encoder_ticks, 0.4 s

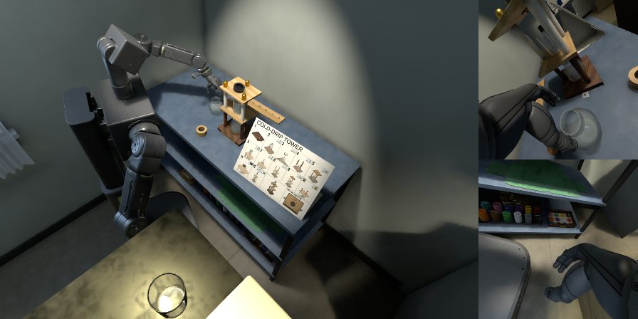R joints -37 23 -13 59 -34 9 87, 53 -295 476, -18 36 -91, 91 -28 -30, 34, tips 12 16 105, 20 63 105, 6 62 105, -8 34 55, -18 33 50. L joints 86 69 -102 97 106 -40 -32, 520 297 916, 0 0 -100, -65 76 0, 68, tips 13 1 105, 20 -80 105, 5 -80 105, -8 -34 55, -18 -33 50. Torso joints 731. Base. Camera 47 -923 1952, 30 55 -78, 90 -43 4
1626,2307,1900,2716,1658,2155,3035,34,12,16,105,20,63,105,6,62,105,-8,34,55,-18,33,50,3025,2833,883,3149,3254,1587,1681,68,13,1,105,20,-80,105,5,-80,105,-8,-34,55,-18,-33,50,731,0,0,2048

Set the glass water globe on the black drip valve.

1626,2307,1900,2716,1658,2155,3034,34,12,16,105,20,62,105,6,62,105,-8,33,56,-17,33,50,2974,2806,879,3114,3256,1635,1659,62,13,-1,105,20,-78,104,5,-78,105,-9,-34,55,-17,-33,50,731,0,0,2048
